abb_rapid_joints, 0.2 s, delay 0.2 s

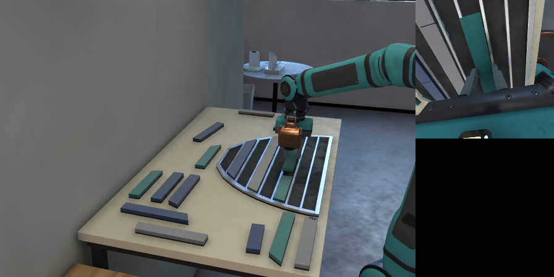R joints 35 -13 124 0 69 -133, 421 -251 849, 0 0 -100, -99 -14 0, 32. Camera 70 1096 1449, 41 -84 -37, -90 -44 -1
MoveAbsJ [34.9,-13.0,124.2,0.1,68.8,-133.0], vmax, fine, tool0;
g_MoveTo 32.0;

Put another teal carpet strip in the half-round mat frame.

MoveAbsJ [34.8,-13.0,125.3,0.0,67.1,-132.9], vmax, fine, tool0;
g_MoveTo 0.4;
